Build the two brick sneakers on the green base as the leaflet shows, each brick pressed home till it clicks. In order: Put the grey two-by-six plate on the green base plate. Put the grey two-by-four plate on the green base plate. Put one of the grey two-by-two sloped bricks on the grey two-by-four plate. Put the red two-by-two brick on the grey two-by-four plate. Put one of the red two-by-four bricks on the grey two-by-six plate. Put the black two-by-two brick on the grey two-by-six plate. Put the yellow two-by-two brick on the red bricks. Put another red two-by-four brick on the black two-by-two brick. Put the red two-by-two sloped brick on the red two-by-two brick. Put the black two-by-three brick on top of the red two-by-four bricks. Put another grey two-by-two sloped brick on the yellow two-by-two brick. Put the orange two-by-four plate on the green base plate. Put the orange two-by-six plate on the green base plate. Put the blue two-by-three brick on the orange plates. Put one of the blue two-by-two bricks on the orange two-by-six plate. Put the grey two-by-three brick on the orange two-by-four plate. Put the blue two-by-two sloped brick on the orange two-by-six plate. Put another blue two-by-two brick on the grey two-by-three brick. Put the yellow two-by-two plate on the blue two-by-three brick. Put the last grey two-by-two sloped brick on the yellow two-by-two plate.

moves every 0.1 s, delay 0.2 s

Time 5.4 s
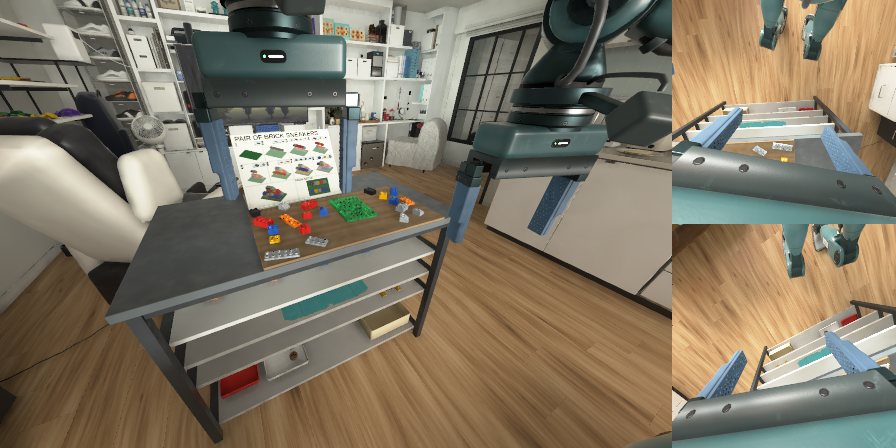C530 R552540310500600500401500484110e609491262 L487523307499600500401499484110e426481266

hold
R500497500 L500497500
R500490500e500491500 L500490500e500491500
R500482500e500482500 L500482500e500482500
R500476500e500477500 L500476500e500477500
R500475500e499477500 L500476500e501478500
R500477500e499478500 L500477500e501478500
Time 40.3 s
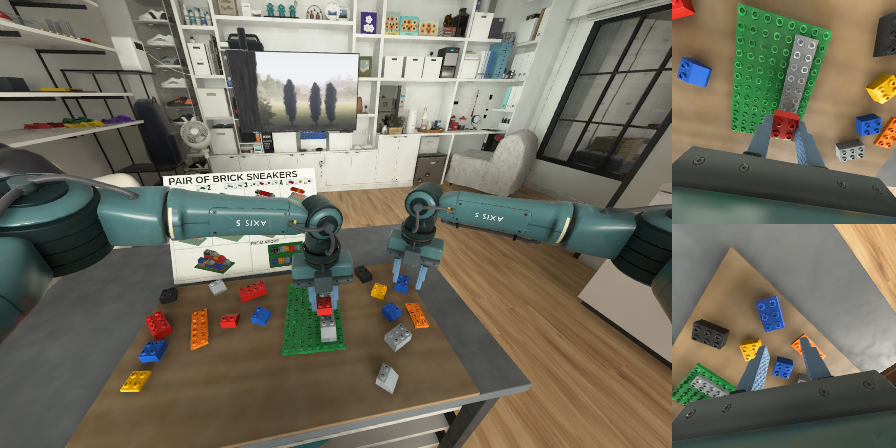C530 R543600350499600500591501458044e602539303 L493600332499600500599501511031e429528298

hold
hold
R500500500
L500501500
L500503498
L501506496500501500500
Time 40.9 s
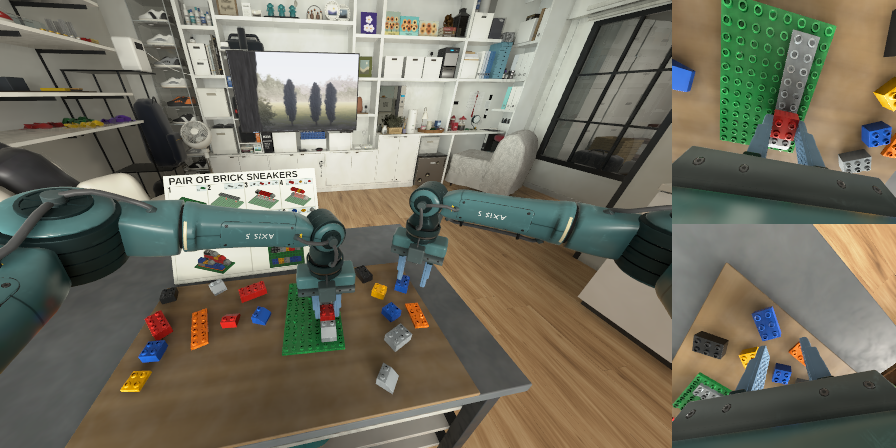C530 R545600352500600500590500456044e603539303 L494606332499600500599501511031e430531298

L502505497
L502502499
L499500499
L496501499e497497499
L497506500
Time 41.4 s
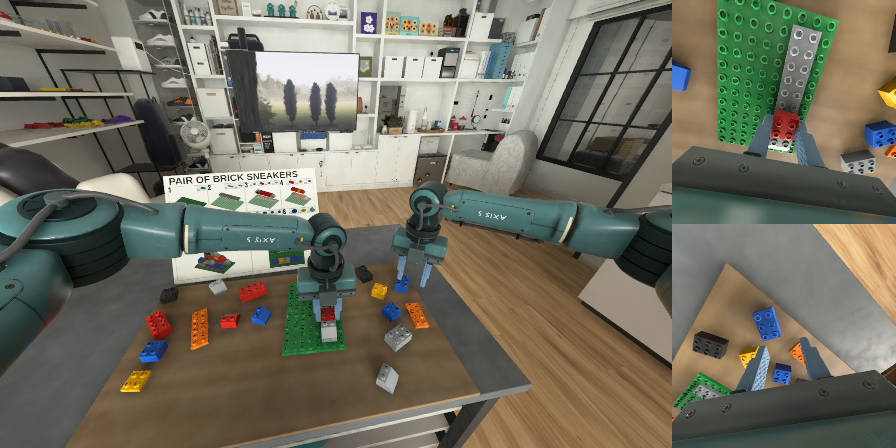C530 R545600352500600500590500456044e603539303 L494608331499600500600501510031e431532299

L500512501
L500512501
L500510501
hold
hold
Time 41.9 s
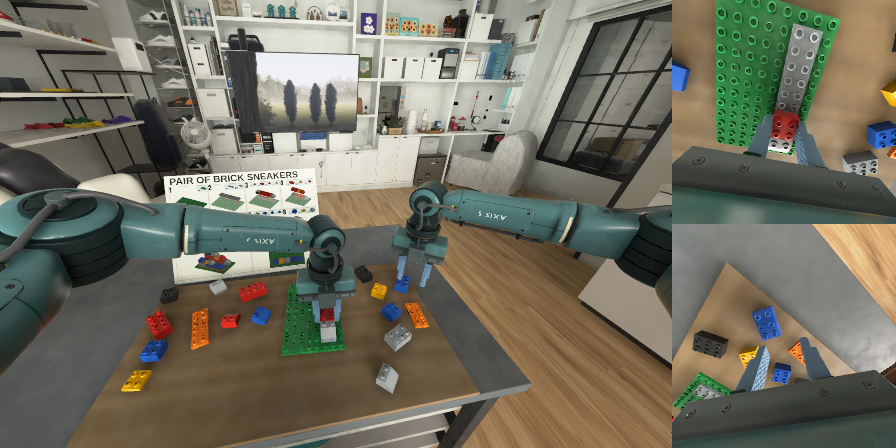C530 R545600352500600500590500456044e603540303 L494608332499600500600501510031e431532299

L500505501500500500514
L500500501
L501497501
L501494500
L500489500
L499482501
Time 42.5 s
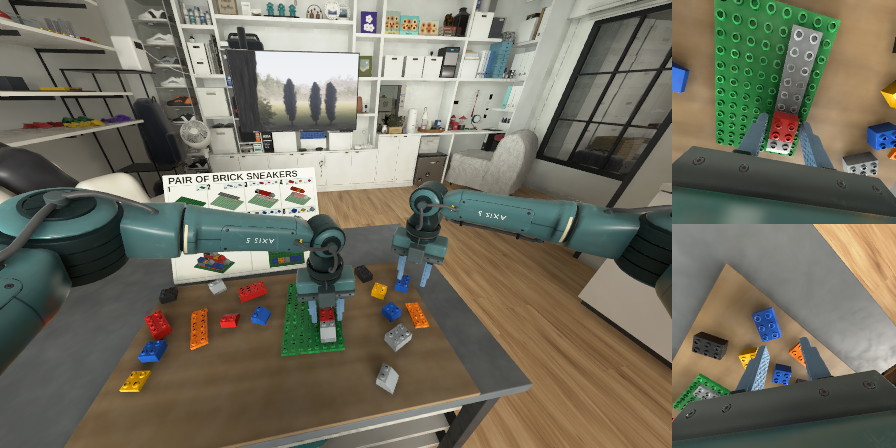C530 R545600352500600500590500456044e603539303 L494608331499600500600501510045e430532298

L494479503500504500500
L487482506500509500500
L475491511500517500500
L463500516500524500500
L452506522500531500500
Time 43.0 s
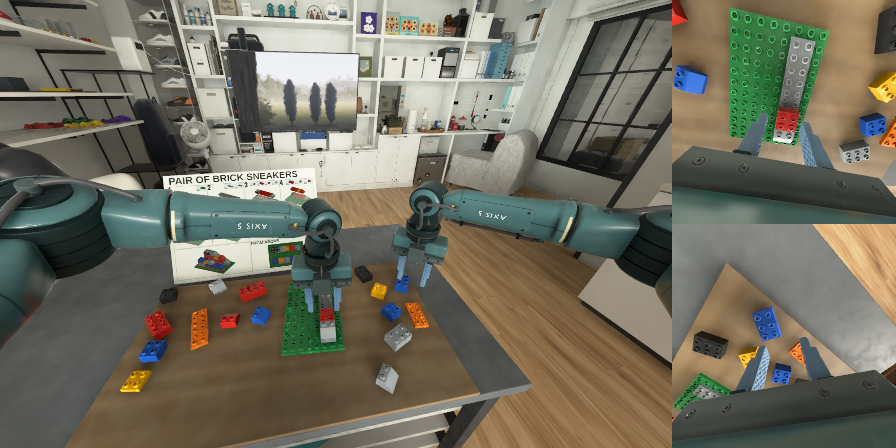C530 R545600352500600500590500456044e602539303 L491600333499600500600501503045e428528297

L444506525501537500500
L440506526501540500500
L442506526500540500500
L449506523500536501500
L458505519501530501500
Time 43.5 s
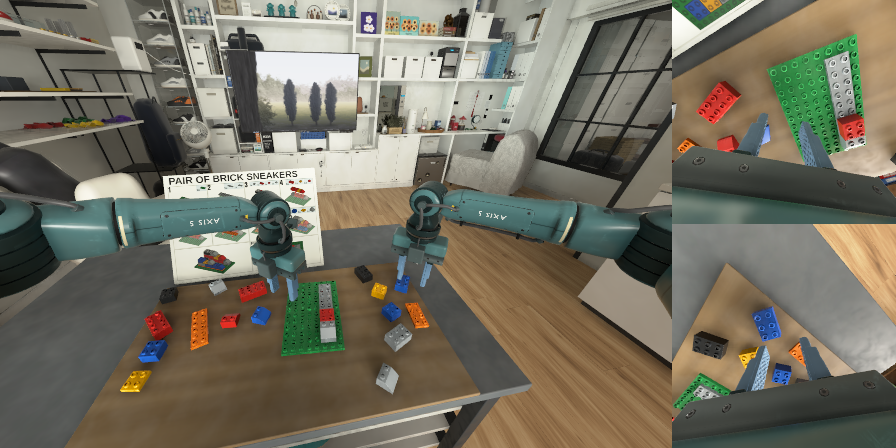C530 R545600352500600500590500456044e603539303 L465602344500600500585500447045e412532293

L471503513501521500500
L482503508500513500500
L492501504
hold
L500500500
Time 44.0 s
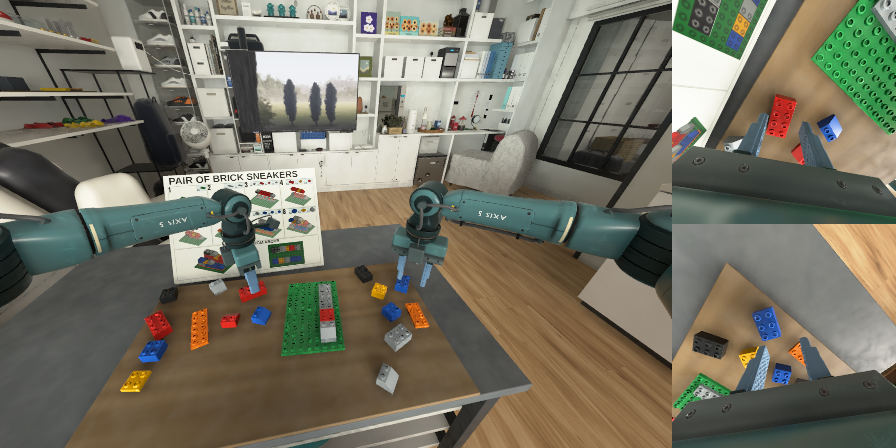C530 R545600352500600500590500456044e603539303 L445604352500600500551500414045e406537290

hold
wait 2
L501500500
hold
L501500500
hold
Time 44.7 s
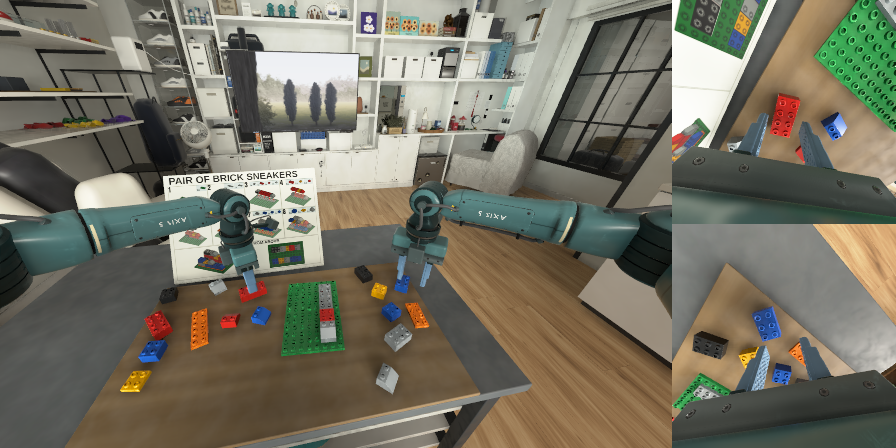C530 R545600352500600500590500456044e603539303 L445604353499600500550500414045e406537290

hold
L500511500
L500521500500501500500e502505501
L499520499e503505503
L499511500500500501460e501506501
L500505500500499500460e501503501
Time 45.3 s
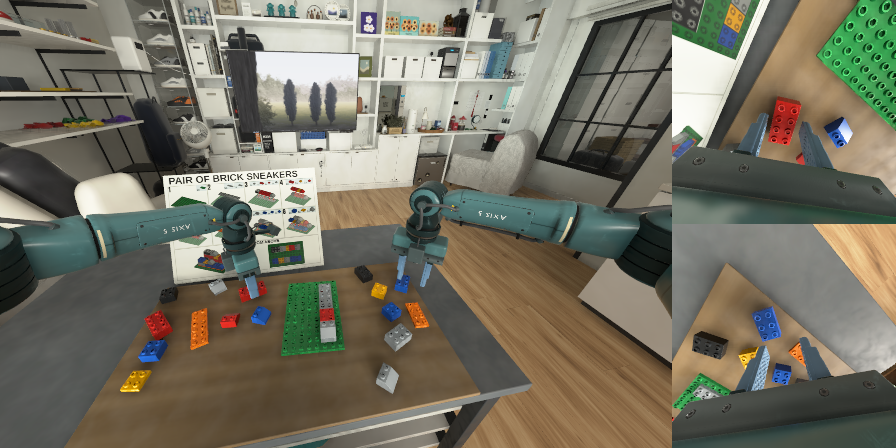C530 R545600352500600500590500456044e603539303 L445610352499600500549500413045e406538291

L500502500500500500460e500501500
hold
hold
hold
hold
hold
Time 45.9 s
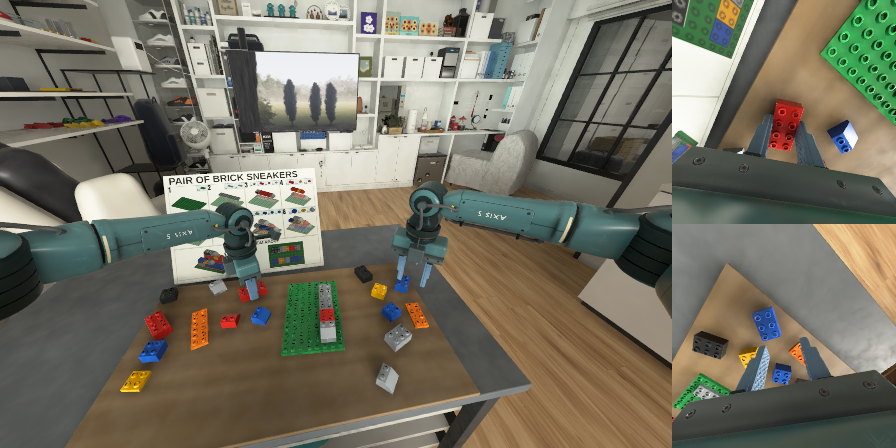C530 R545600352500600500590500456044e603539303 L445612352499600500549500413031e406539291

L500499500
L501493500500499500500
L504485499500497500500
L513475497500491500500
L523469496500485500500
L536472493500476500500
L546481491500468500500
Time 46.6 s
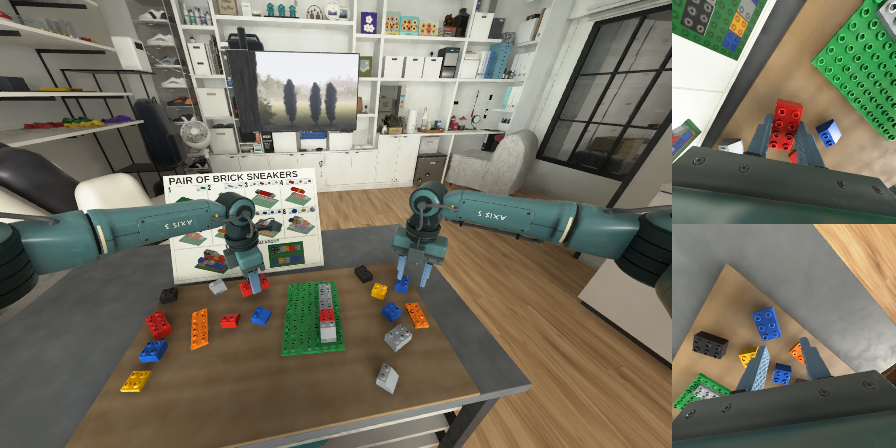C530 R545600352500600500590500456044e603539303 L449604352499600500558501418031e407536291

L555490489500462500500
L560497488499458500500
L558499489499460499500
L552501490500464499500e536494508
L539509492500471500500
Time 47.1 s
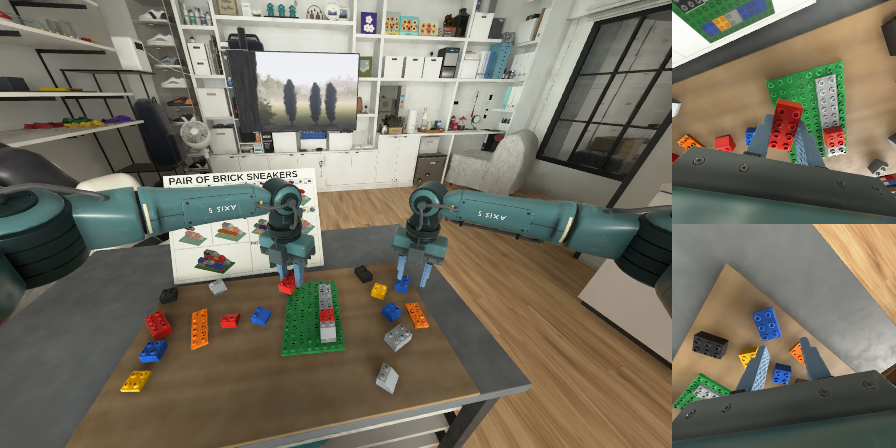C530 R545600352500600500590500456044e603539303 L476597347498600499595501470031e420530296

L528518495500479500500
L516523497500488500500
L507521499500495500500
L502513499
hold
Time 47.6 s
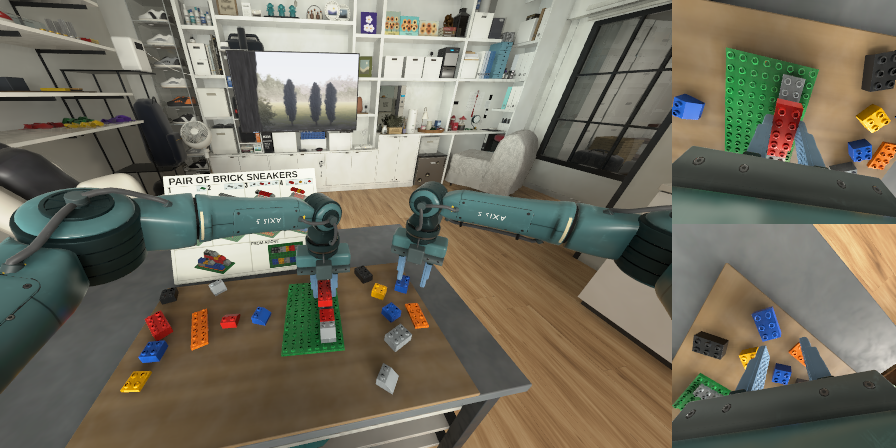C530 R545600352500600500590500456044e602540303 L492604344499600500600502509031e435532299

L500500500501500500500
hold
hold
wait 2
L500503498
L500506496
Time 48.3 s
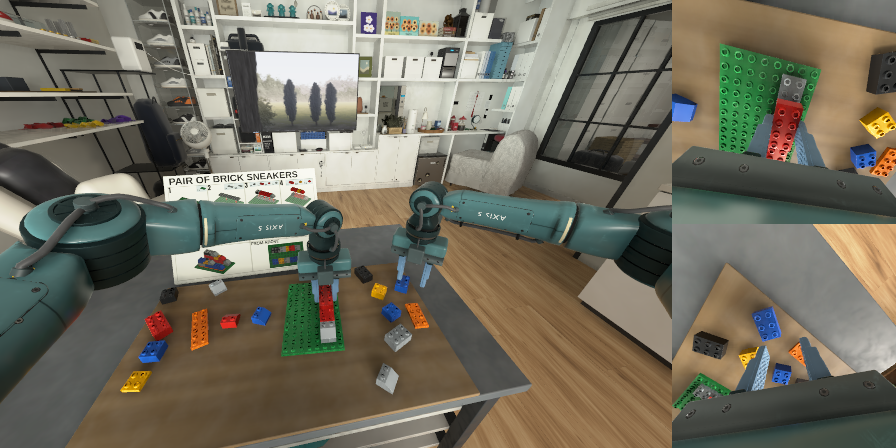C530 R545600352500600500590500456044e603540303 L492607344499600500600501510031e435534299

L499505497
L498502499
L501501500
L504501500
L503504500
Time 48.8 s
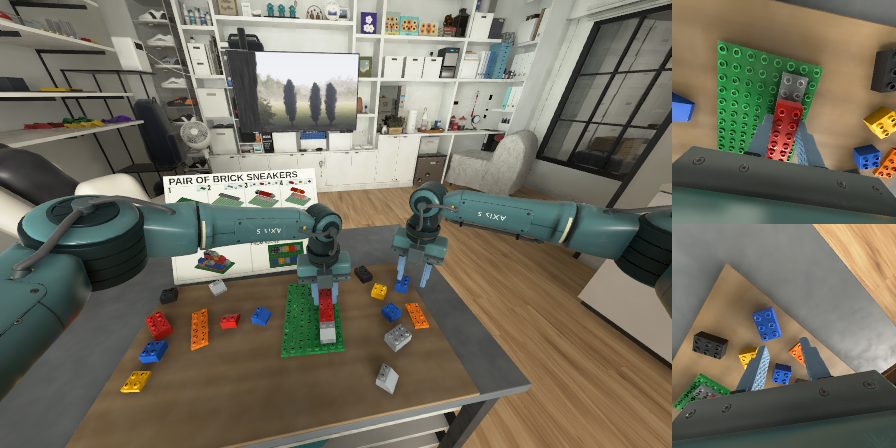C530 R545600352500600500590500456044e603540303 L492608343499600501600501510031e434534299

L500509500
L499513500
L499517500
L499516500
hold
